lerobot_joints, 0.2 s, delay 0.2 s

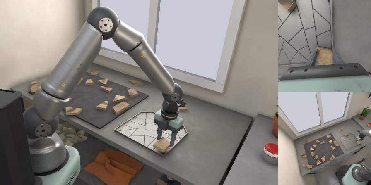R joints 47 30 -14 112 11 40 -44, 283 -405 38, 0 0 -100, -41 -91 0, 51. Torso joints 532. Base. Camera -553 -440 685, 87 17 -46, 22 -97 6
{"j1.pos": 47.5, "j2.pos": 29.6, "j3.pos": -14.2, "j4.pos": 111.9, "j5.pos": 10.5, "j6.pos": 39.9, "j7.pos": -43.6, "grip.pos": 46, "t1.pos": 531.6, "forward.pos": 0.0, "left.pos": 0.0, "turn_left.pos": 0.0}

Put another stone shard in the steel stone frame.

{"j1.pos": 47.9, "j2.pos": 30.8, "j3.pos": -13.7, "j4.pos": 112.5, "j5.pos": 11.0, "j6.pos": 38.2, "j7.pos": -44.1, "grip.pos": 37, "t1.pos": 531.6, "forward.pos": 0.0, "left.pos": -0.1, "turn_left.pos": 0.0}
